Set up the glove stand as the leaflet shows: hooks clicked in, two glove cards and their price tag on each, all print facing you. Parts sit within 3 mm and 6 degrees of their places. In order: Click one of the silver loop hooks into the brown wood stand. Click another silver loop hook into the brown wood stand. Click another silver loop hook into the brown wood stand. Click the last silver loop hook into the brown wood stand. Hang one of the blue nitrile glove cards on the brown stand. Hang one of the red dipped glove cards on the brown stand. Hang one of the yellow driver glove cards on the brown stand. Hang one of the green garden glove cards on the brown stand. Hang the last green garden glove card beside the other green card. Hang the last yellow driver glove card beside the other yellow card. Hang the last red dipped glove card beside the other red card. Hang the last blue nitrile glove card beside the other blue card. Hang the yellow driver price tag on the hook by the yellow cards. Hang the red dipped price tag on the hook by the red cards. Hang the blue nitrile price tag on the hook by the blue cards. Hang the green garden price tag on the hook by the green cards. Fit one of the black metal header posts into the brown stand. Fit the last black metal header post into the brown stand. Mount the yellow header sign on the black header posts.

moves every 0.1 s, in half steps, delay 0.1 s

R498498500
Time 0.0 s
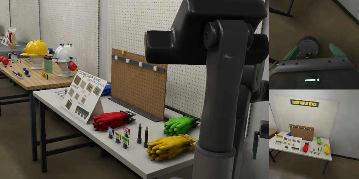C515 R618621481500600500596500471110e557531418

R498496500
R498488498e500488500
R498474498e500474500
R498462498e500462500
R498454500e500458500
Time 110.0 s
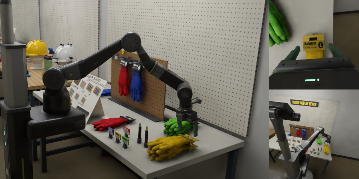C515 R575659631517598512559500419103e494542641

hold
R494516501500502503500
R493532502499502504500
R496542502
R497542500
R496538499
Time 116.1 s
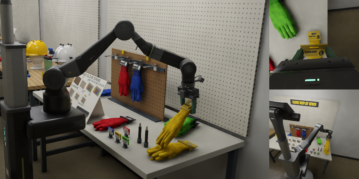C515 R573628630510599507558500418067e485528642

R494448498516500479500
R494462501519500474500
R496470499520500473497
R496468499520500473500
R496456499518500476500
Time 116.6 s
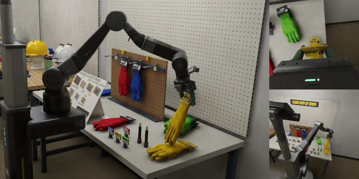C515 R572617630531592522558500418065e476517638

R496446499514500481500
R496448499511500486500
R496460499506500492500
R497478500502500497497
hold
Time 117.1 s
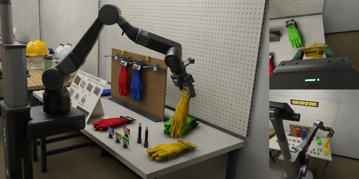C515 R572606629544584531557500418064e468510634

hold
hold
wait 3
R485496516
R471496536498500499500
R453496560496500499500
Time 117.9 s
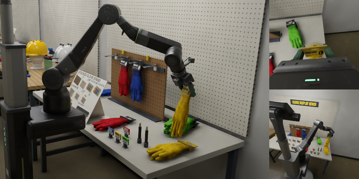C515 R571606631544584531557500418063e467509635

R441496576494502501500
R435496586494504501500
R433496590493504500500
R433496590493502500500
R433496590497502498500
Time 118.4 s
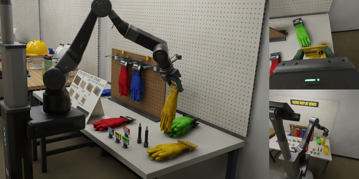C515 R557605651545585526556496417063e455501646

R435496591498502496500
R433496592501502496500
R433494592502500497500
R432494591505498496500
R432496591505496496500
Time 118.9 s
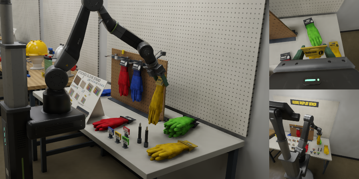C515 R541605676548584524554493416063e442495656

R433496592507496498500
R432496594507496500500
R432496594507494500500
R431496593508494503500
R431496593508494506500
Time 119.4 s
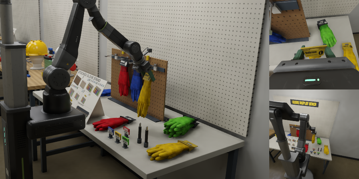C515 R524604701549582530557497418063e431492662

R432496591507492508500
R432498591505492506500
R432498591504494508500
R431498593504494508500
R432498591501496508500
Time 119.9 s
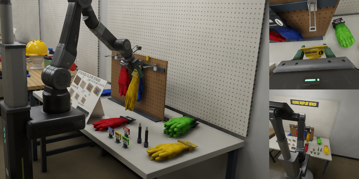C515 R506604727542583537561504421063e425492669

R433498590498496506500
R433498590496498505500
R433498590496500505500
R433496590496500505500
R434496588496502502500
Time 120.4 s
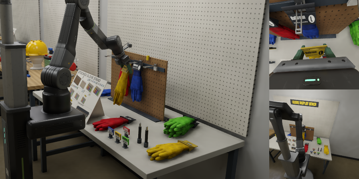C515 R489604752537585536562506422063e420493679

R436496589496502499500
R436498589495502496500
R437496588498504493500
R435496586499504492500
R435496586500502493500
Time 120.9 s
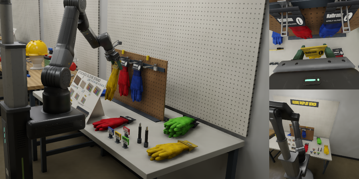C515 R472603776540586531560502420063e414499692

R437496588500502493500
R439494589502502491500
R437494588504502491500
R437494588504500491500
R438494586504500491500
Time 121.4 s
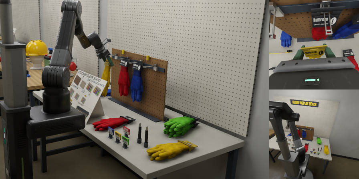C515 R456603801547583530558497419063e407507707

R444494578505500494500
R452494567505500494500
R466496549504500495500
R476496532502500497500
R488496513
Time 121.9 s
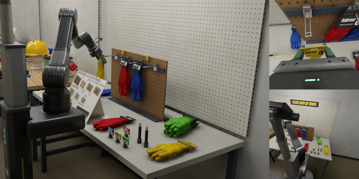C515 R443602821553578532557495418063e399518720

hold
R500496497
hold
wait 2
R501498496501500498500
R502498494
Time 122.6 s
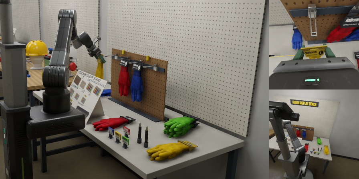C515 R441602824553578533557495418063e398519721

R500496493
hold
hold
hold
R512498507
R526496515
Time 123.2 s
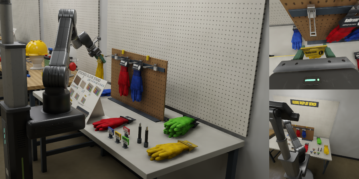C515 R441602823554577533557495418063e398519721

R538498523
R540496527
R541498528
R544496528
R543496530
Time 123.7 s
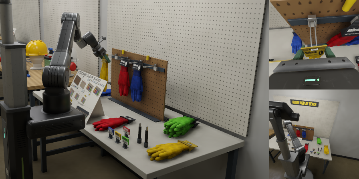C515 R451602830554578533557495418063e403525726

R543496530
R538496526
R530498520
R517498510
hold
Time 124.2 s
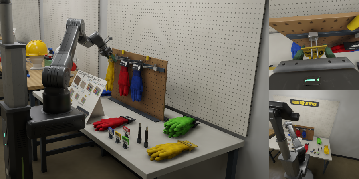C515 R462602837554578533557495418063e408533732

R500496497
hold
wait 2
R500498497500500500496
R500500497500500500539
hold
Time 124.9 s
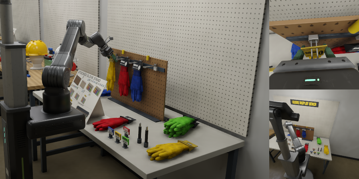C515 R463602838554578533557495418063e409534732

hold
hold
hold
hold
hold
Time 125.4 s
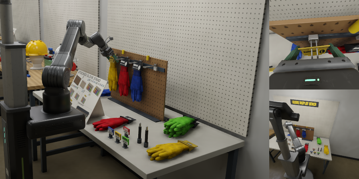C515 R463602838554578533557495418102e409535732

hold
hold
hold
hold
hold
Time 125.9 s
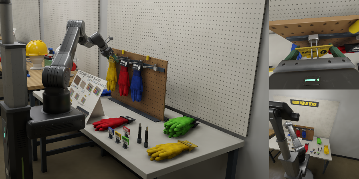C515 R463602838554578533557495418102e409535732

hold
hold
hold
hold
R487494488
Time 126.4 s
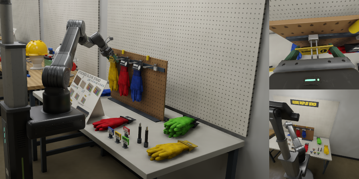C515 R463602838554578533557495418102e409535732

R474488478
R456480465
R446478455
R437478450
R436478449
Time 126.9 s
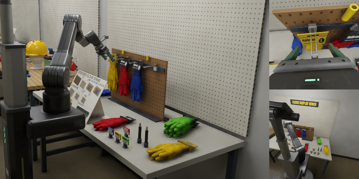C515 R452599831554577533557495418102e404526727

R442482454
R452488461
R464494471
R474498478
R487498488
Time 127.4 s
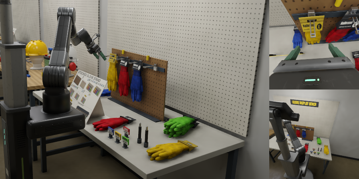C515 R439596821554577533557495418102e398516718

hold
hold
hold
hold
B500497500
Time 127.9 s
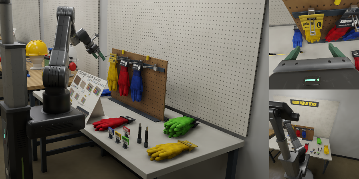C515 R438596821554578533557495418102e397515717

B500487500
B500472500
B500458500
B500447500
B500441500
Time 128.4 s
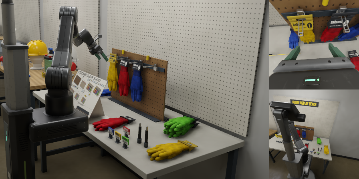C515 R446596810554578533557495418102e403515708

B500439500
B500442500
B500448500
B500457500
B500469500
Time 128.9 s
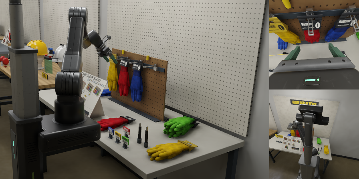C515 R464596785554578533557495418102e421515684

B500484500
hold
hold
hold
hold
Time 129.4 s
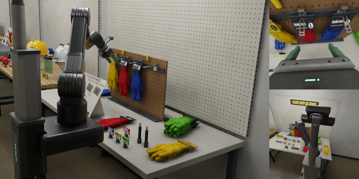C515 R467596781554578533557495418102e426516677

hold
hold
hold
R512498481499500502500
R526500462498498503500
R546504439498498506500
